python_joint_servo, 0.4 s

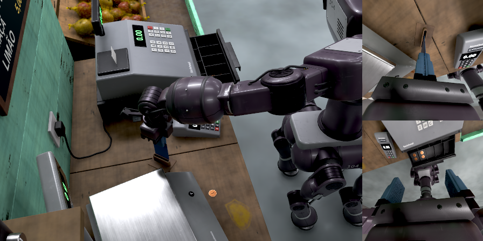R joints 112 44 -62 78 -77 111 -118, 644 -64 404, 0 -1 -100, 0 -100 1, 94. L joints 97 53 -97 56 110 -74 -15, 783 330 105, 2 -1 -100, -56 -83 0, 0. Torso joints 218. Camera 671 1052 1007, 3 -66 -75, -100 4 -8
right.servo_j([1.947, 0.771, -1.074, 1.355, -1.339, 1.929, -2.059])
right.gripper.move(0.094)
left.servo_j([1.691, 0.932, -1.701, 0.974, 1.916, -1.284, -0.258])
left.gripper.move(0.000)
torso.move(0.218)

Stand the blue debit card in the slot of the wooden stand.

right.servo_j([1.947, 0.771, -1.074, 1.354, -1.339, 1.929, -2.059])
left.servo_j([1.681, 0.914, -1.699, 0.954, 1.914, -1.280, -0.261])
